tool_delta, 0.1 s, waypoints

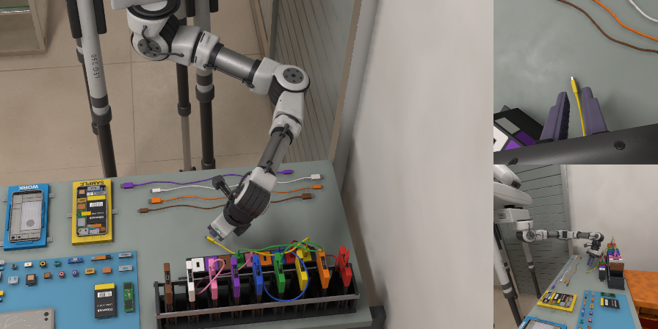R -31 1555 1086, -35 89 27, 61 0 79, 18. Base. Camera 1624, 2 77 64, 100 -3 0

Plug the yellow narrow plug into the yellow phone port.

R495500508501500500500 B500500500
